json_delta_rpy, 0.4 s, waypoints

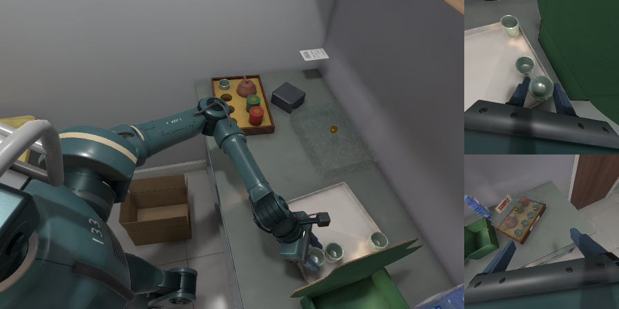R 455 -351 933, 77 2 -63, 3 -100 1, 110. L 541 160 735, 63 -16 -76, -24 -97 1, 46. Base. Camera 333 -112 1479, -2 61 -79, 100 7 2

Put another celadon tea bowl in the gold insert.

{"right": {"position": {"x": -0.3, "y": 0.2, "z": 0.3}}, "left": {"position": {"x": -56.8, "y": 131.8, "z": 50.3}, "rotation": {"roll": 0.1, "pitch": 0.1, "yaw": 14.8}, "grip": 0.38}}
